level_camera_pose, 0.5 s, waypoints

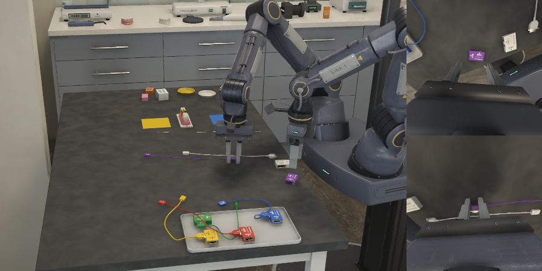R 101 783 1583, 0 100 1, -100 0 9, 18. L 271 719 1454, -2 100 -1, 34 2 94, 58. Camera 1616, 0 41 91, 100 -1 0
R525696646500600501400500509018 L568680613498600499534502594058

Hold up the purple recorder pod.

R525696646500600501400500509000 L567684616500600500535500594058
